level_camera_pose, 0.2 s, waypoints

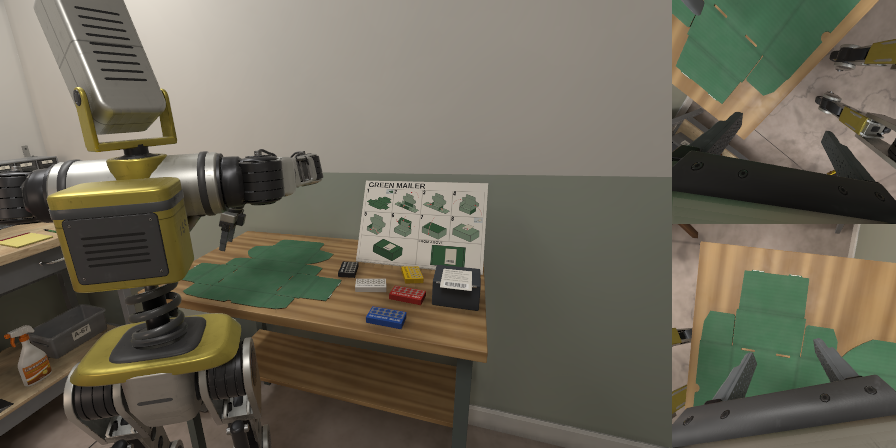R -399 416 1162, -31 95 -1, -1 0 100, 80. L -497 369 947, -1 100 8, 16 9 -98, 110. Base. Camera 519, -1 30 95, 100 5 0
R400604541469595499499500600080 L376592487499600508516509402110 B500500500

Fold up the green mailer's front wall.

L376592487499600509516509402110 B500500435
